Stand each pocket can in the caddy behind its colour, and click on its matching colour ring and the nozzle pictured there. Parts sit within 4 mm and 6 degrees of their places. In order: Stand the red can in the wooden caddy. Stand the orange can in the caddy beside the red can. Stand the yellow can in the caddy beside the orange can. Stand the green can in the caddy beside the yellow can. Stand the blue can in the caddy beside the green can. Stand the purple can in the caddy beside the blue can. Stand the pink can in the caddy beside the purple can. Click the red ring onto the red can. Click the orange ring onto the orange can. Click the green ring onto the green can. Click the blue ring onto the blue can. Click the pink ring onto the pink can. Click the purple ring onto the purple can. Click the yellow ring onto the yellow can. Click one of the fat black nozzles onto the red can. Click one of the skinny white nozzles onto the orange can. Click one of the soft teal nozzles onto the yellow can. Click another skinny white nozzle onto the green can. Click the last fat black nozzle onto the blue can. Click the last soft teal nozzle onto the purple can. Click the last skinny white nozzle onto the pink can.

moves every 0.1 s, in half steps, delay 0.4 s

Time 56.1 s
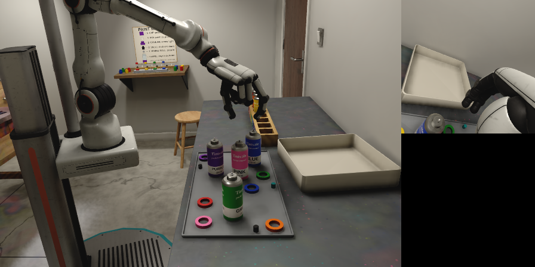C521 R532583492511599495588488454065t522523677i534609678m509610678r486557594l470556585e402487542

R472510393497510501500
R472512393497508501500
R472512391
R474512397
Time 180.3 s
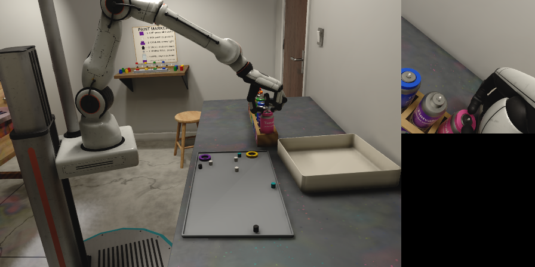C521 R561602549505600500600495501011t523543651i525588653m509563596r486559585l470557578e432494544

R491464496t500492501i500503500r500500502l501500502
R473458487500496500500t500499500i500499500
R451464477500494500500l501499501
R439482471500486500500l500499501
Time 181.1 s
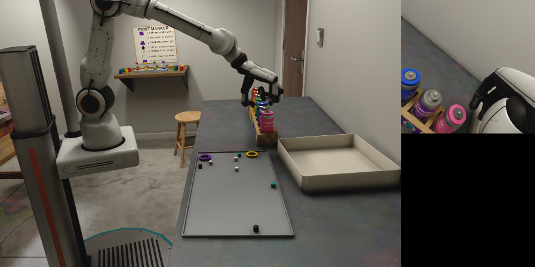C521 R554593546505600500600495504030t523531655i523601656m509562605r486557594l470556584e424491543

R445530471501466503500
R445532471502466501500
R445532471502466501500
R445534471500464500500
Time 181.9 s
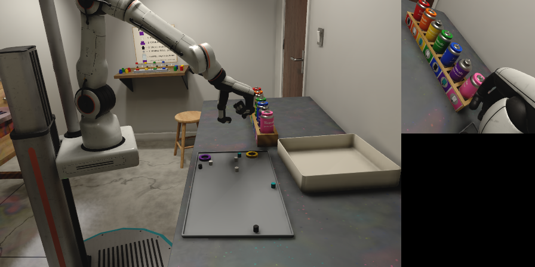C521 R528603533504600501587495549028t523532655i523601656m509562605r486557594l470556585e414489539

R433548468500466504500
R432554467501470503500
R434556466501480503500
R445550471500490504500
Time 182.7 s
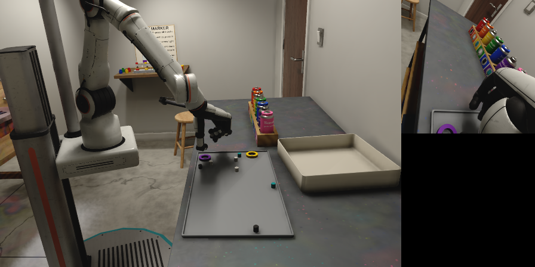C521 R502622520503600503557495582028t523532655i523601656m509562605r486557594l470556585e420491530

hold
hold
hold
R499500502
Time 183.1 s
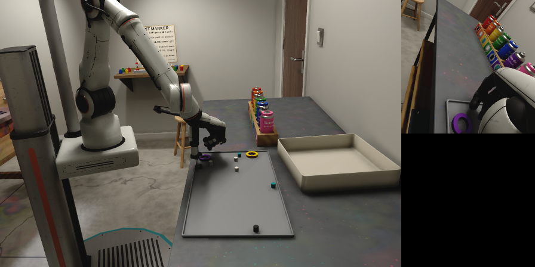C521 R498628518503600503556496583028t523532655i523601656m509562605r486557594l470556585e422492528

R501500503
hold
hold
hold
R500510500
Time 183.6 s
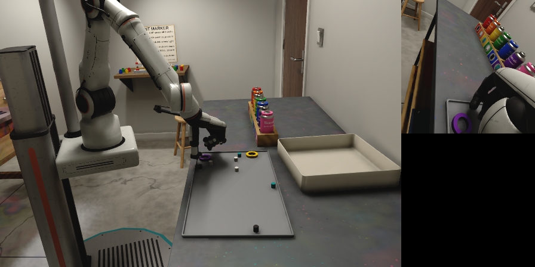C521 R498628518502600503556497583028t523532655i523601656m509562605r486557594l470556585e422492528

R501518498
R501520498
R500516500
R500514500
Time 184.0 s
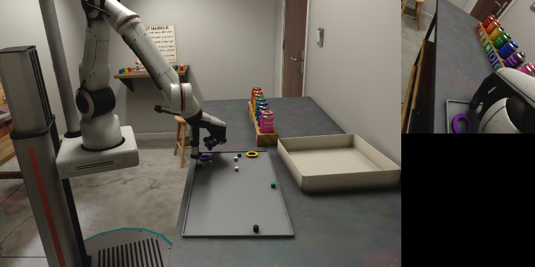C521 R499628519502600503556497583028t523532655i523601656m509562605r486557594l470556585e422492528

R500512500
hold
hold
hold
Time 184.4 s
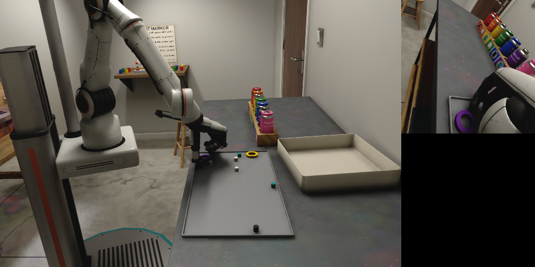C521 R499632518502600503556497583028t523532655i523601656m509562605r486557594l470556585e424494526

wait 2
R499502502t500503500i500499500
R499504502t501507500i501495500
hold
Ri501495500
Rt500500501i500499500
Rt499500500i500498500m500500499r500500499l500500499
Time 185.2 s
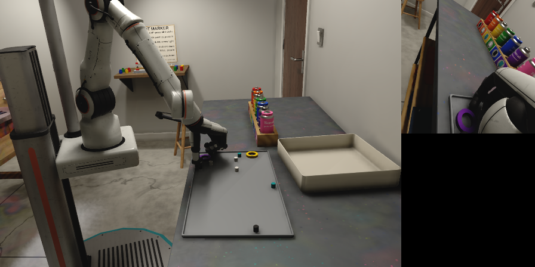C521 R499633518502600502556497583028t524532654i523601656m509562605r486557594l470556585e425494525

Rt500502499i500497499m500500496r500500496l500500496
Ri500496499m500499495l501500496
Rt500504499i500495499m500500495r500500496l501501496
R497500501m500500495r500500496l501501496
R499490502m500500496r500500496
R501478503t501505500i501496499m500500496r500501496l500501497
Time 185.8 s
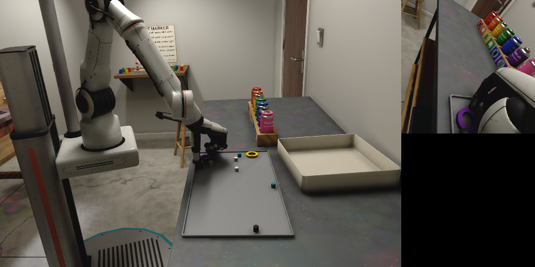C521 R499633518502600503556497583021t524537654i524596656m509562604r486557593l470556583e425494525

R509460509t501505499m500500496r500501496l500501497
R521448517500502500500m500500496r500501496l500501497
R539438530500512500500m500500496r500501496l500501497
R553434543502522501500
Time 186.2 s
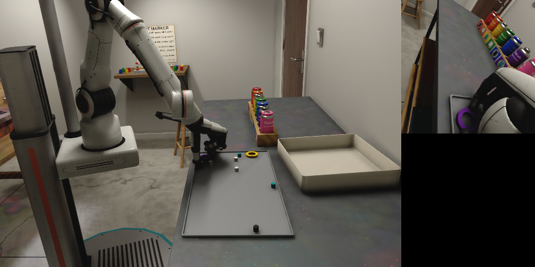C521 R499633518502600503556497583020t524537654i524595656m509562598r486557588l470557579e425494526

R557442547500528500500m500501497r499502498l500501498
R555452547501532498500
R553458546501536498500m500502498r499502499
R554462544501536498500
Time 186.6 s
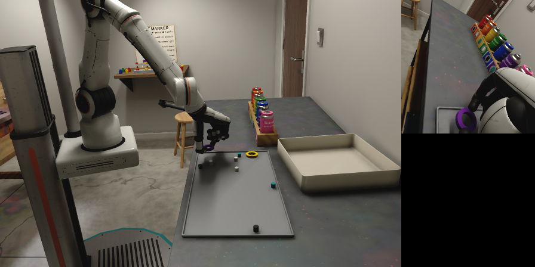C521 R504622522502600503559497581019t524538654i524595656m509562592r486558582l469558574e420491530

R551468542501534498500
R551470542500536496500
R549474541499536497500
R548474539499534497500
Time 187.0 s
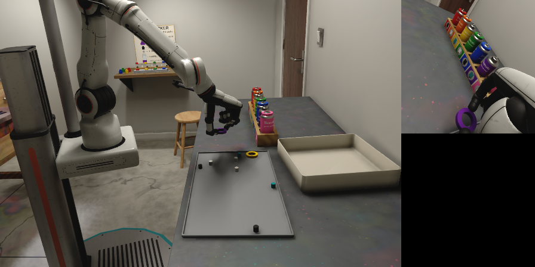C521 R515612531502600502574497567019t524538654i524595656m509563589r486559580l469559573e414489537

R548474539499532497500
R543478534499528497500
R542480533501528498500
R542482533501526498500
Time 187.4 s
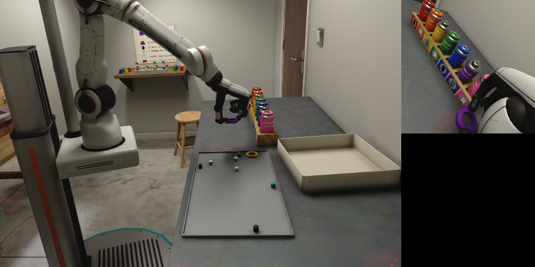C521 R528605541502600501591498542020t524538654i524595656m509564589r486560580l469559572e412489541

R542482533499524497500
R542482533499522497500
R546480538499524497500
R550482539501524498500
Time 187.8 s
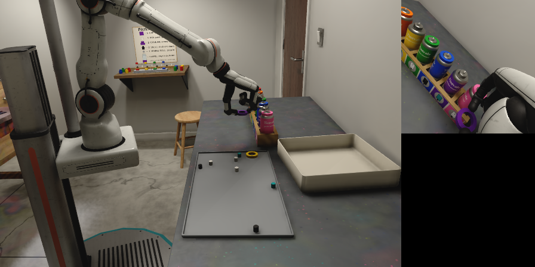C521 R538601548502600501598498521020t524538654i524595656m509564589r486560580l469559572e414489543

R557486543501520498500
R560494546
R551504542498504499500
R529514523
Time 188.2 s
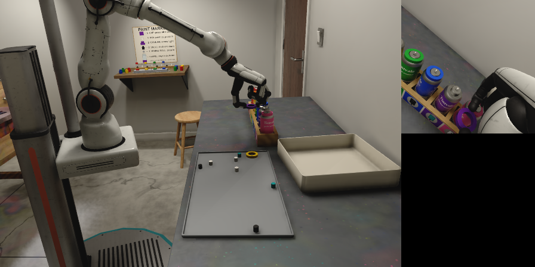C521 R546597555503600500600497506020t524538654i524595656m509564589r486560580l469559572e419490545

R512514508
R502508501
hold
R498500499501500498500
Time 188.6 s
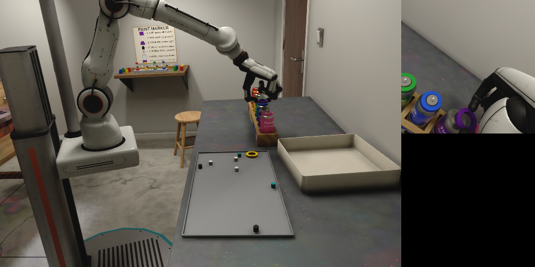C521 R560596566503600500600497494020t524538654i524595656m509564589r486560580l469559572e429493549

R496498498
hold
R497500496
R498504495
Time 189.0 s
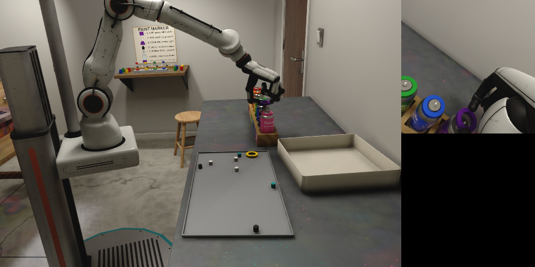C521 R562598567503600499600497494020t524538654i524595656m509564589r486560580l469559572e432495549

R496510494
R497512496
R498512499
R498512499
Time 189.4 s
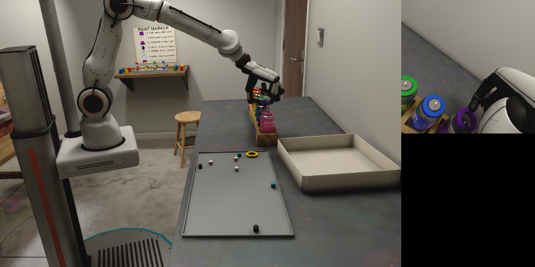C521 R562598567504600500600496494020t524538654i524595656m509564589r486560580l469559572e432494549

R498512499
R498508499
R498504499
hold
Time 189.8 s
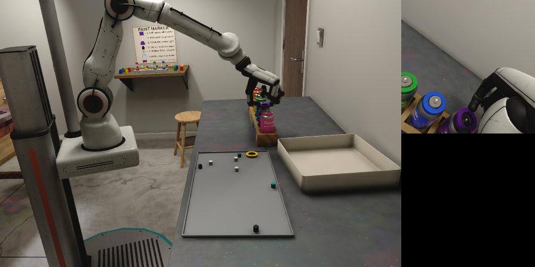C521 R562601566504600500600496494020t524538654i524595656m509564589r486560580l469559572e432495549

hold
hold
hold
R496498498
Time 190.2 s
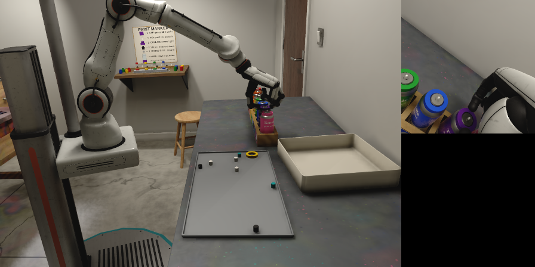C521 R562603566504600500600496494020t524538654i524595656m509564589r486560580l469559572e433495549

hold
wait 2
Rt500502499i500498499
R496498498t500499500i500499500
Ri500501500
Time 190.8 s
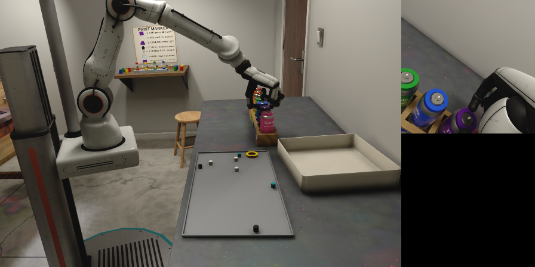C521 R561603566504600500600496494020t524538654i524595656m509564589r486560580l469559572e433495549

R498496499t500498500i500502500
R498494499t500498500i500503500
R498490499t500497500i500503500
R498486499
R498486499m500499506r500499502l501498503
R497490501t499499500m500499508r500497509l501497505
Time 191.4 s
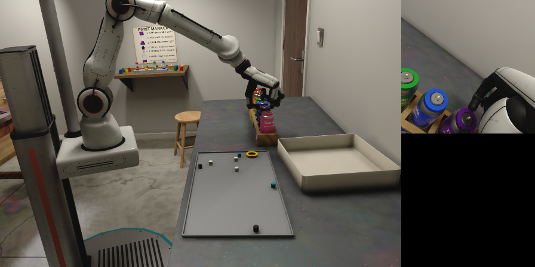C521 R561603566504600500600496494023t524536654i524597657m509564589r486560580l469559572e433495549

R497494501m500499508r500498508l501497508
Rm500500509r500499504
Rm500500508r500500503l500500504
R498498499i499500499m500499506r500499504
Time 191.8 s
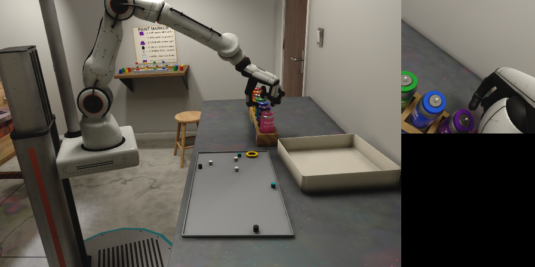C521 R561601566504600500600496494026t524534654i524600657m509563590r486560581l469559573e432495549

Rr500500503l501500503
Rt501505500i500497500m500500502r500500504l501499503
Rt501507500i500496500
Ri501496500
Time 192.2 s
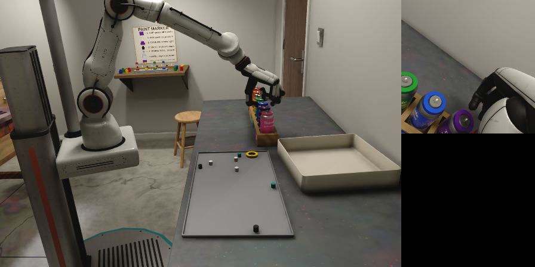C521 R561600566504600500600496494027t523533654i524600657m509562603r486557589l469556581e432495549

Ri500495500
R498500499i500495500
Rt500501500
Rt500502500i500498500
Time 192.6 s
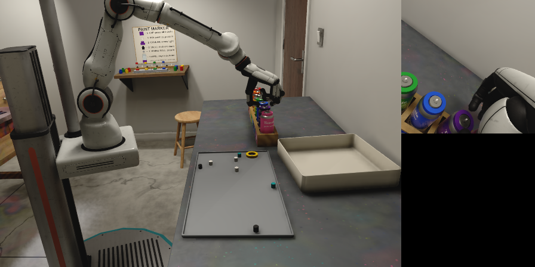C521 R561600566504600500600496494020t524538654i524596656m509562606r486557594l470555585e432495549

R496502498t500500499i500498500m500500499r500500499l500501499
R496506498t500500501i500499500m499500500r500500499l501500500
R498514499t501500500i500499500m500500499
R498520499t500501501i500501501m500500501r500500501
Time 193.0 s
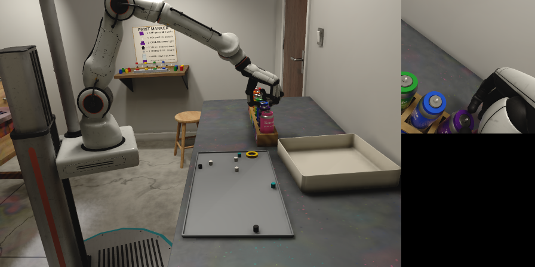C521 R561601566504600500600496494015t524541654i524592656m509562606r486557594l470555585e432495549

R498530499i500501501
R496538500
R496542500t501500502
R496542498t501500501i500500501m500500498r500500499l500501499
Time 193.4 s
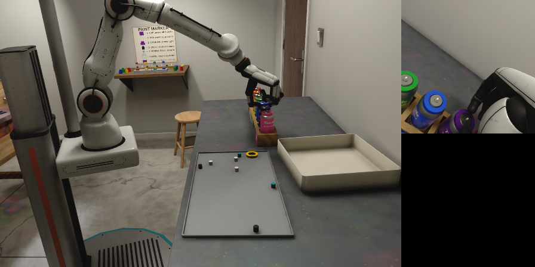C521 R561601566504600500600496494013t524541654i525590656m509562605r486557593l470555584e433495549

R496542498i500499501m500499495r500500496l500501497
Rl501500496
Rt501501503m500500495r500500496l501500496
Rm500500496r500500496l500501496
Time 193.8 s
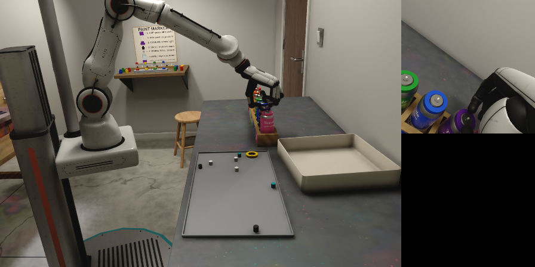C521 R562602566505600500600495494012t523542652i525590654m509562606r486557594l470555585e433495549

R494538499l500500498
R494526499t502498504i499503503m500500501r500501500l501500500
R495512497t501493504i498508503m500500505r500500503l500500502
R495500497t501490504i498511503m500501507l500500504
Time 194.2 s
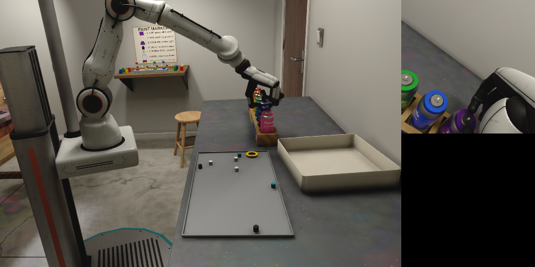C521 R562603566505600500600495494012t523542650i525590653m509561600r486557590l470556581e433495549

R495488497t501488503i498512503m500500503r500500503l500500504
R495474497t500489503i498509502m500500503r500500503
R495460493i500502500r500500503l500500502
R488450474500506500500t500499500
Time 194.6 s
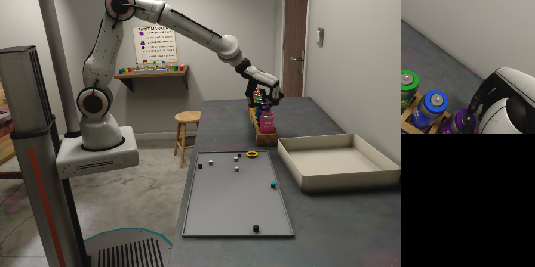C521 R562602566504600500600496494013t523542652i525592654m509561601r486557589l470556580e433495549

R481452456500512500500t500502499i500499500
R473474440500522500500
R469498434500532500500t500501500
R472514438500536500500
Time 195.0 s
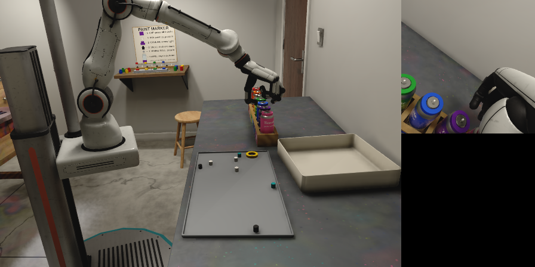C521 R561596565504600500600496494031t523530655i523602656m509561605r486557593l469556584e431494549

R474520443499538502500
R476524448499538502500
R478524449497538501500
R479526452497536501500
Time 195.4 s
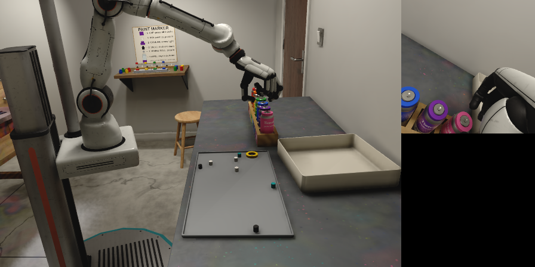C521 R556592554504600500598496478028t523532654i523602656m509561606r486557593l469556584e424491547

R480528455497536501500
R479532456497536501500
R479534456497538501500
R480538455499538502500l501499500
